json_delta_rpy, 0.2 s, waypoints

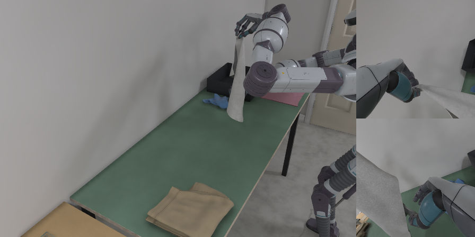R 696 14 973, -7 94 -35, 100 8 0, 42, tips 21 27 153, 30 89 154, 6 89 154. L 677 102 1389, 60 22 -77, -74 52 -42, 0, tips 22 -50 153, 30 -65 156, 5 -60 153. Base. Camera 35 1725 1905, 47 -71 -52, -84 -54 -2

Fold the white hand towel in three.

{"right": {"position": {"x": 0.1, "y": 15.0, "z": -4.0}, "rotation": {"roll": 0.0, "pitch": -0.1, "yaw": -0.2}, "thumb": {"thumb_x": 0.0, "thumb_y": 0.1, "thumb_z": 0.1}, "index": {"index_x": 0.0, "index_y": 0.2, "index_z": 0.0}, "middle": {"middle_x": 0.0, "middle_y": 0.2, "middle_z": 0.1}}, "left": {"position": {"x": -0.2, "y": 0.0, "z": -0.1}, "thumb": {"thumb_x": 3.8, "thumb_y": -33.9, "thumb_z": -16.5}, "index": {"index_x": -1.9, "index_y": 26.5, "index_z": -12.5}, "middle": {"middle_x": 1.6, "middle_y": 8.3, "middle_z": -4.5}}, "base": {"forward": 0.0, "left": 0.2, "turn_left": 0.0}}
